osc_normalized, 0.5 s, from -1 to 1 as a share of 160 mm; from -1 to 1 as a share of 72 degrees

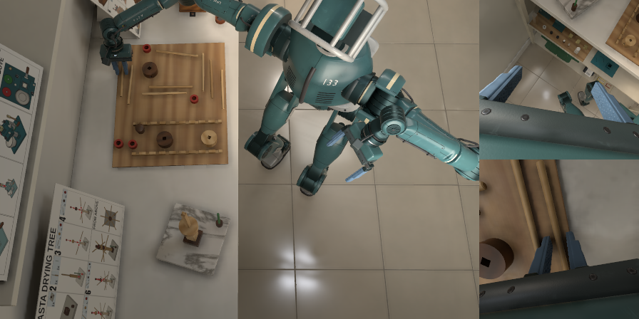R 350 -672 23, 17 13 -98, 61 -79 1, 23. L 313 218 338, 46 -27 -85, -52 -85 -1, 110. Base. Camera 882 251 1614, -29 -20 -94, -58 81 1

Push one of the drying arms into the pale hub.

[0.001, 0.000, -0.003, 0.000, 0.000, 0.000, 0.99, 0.000, 0.000, 0.000, 0.000, 0.000, 0.000, -1.00, 0.000, 0.000, 0.000]
